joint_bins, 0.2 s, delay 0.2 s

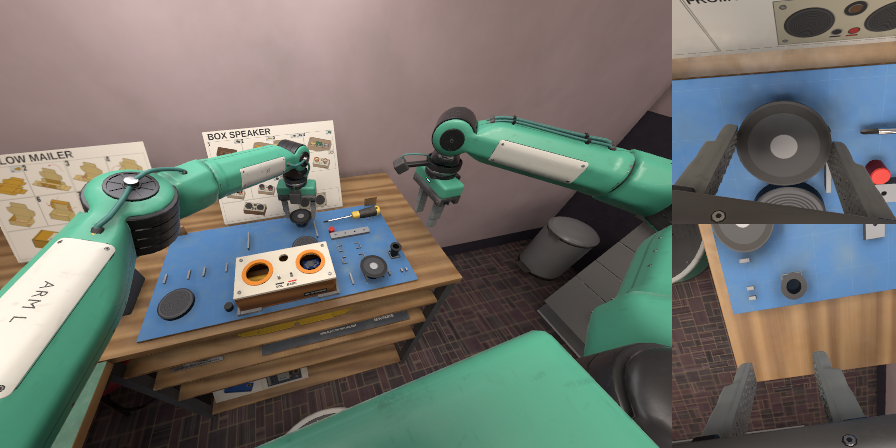R joints 95 73 -87 119 95 -96 -40, 477 -377 181, 0 -1 -100, 100 -6 0, 46. L joints 93 -9 -112 43 -71 77 30, 715 -99 59, 0 0 -100, -33 -94 0, 73. Torso joints 578. Base. Camera 134 -29 572, 68 -23 -70, -32 -95 0

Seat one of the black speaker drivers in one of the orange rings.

128 128 128 128 128 128 128 107 142 147 129 167 129 125 146 147 128 128 128 128
